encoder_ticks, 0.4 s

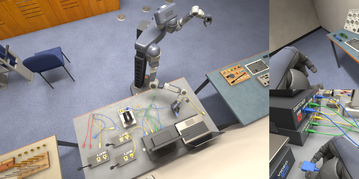R joints 40 30 -54 68 -26 -95 150, 508 -437 91, 47 -39 -79, -64 -77 0, 7, tips 16 31 124, 15 62 126, 6 45 63, -10 43 56, -22 42 51. L joints 79 60 -31 120 40 -102 43, 412 472 474, 47 2 -88, -61 -72 -34, 14, tips 15 -27 124, 15 -67 125, 6 -43 74, -10 -40 66, -22 -39 60. Torso joints 709. Base. Camera 306 -976 1477, -20 38 -90, 88 47 0
2508,2390,1432,2820,1749,966,3760,7,16,31,124,15,62,126,6,45,63,-10,43,56,-22,42,51,2952,2734,1694,3418,2503,891,2540,14,15,-27,124,15,-67,125,6,-43,74,-10,-40,66,-22,-39,60,709,0,0,2048

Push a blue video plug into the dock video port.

2417,2453,1468,2603,1788,1083,3841,0,18,50,118,19,43,118,6,45,63,-10,43,56,-21,41,51,2953,2734,1695,3419,2504,891,2539,14,14,-27,125,15,-67,125,7,-44,74,-10,-40,66,-21,-40,59,709,0,0,2048
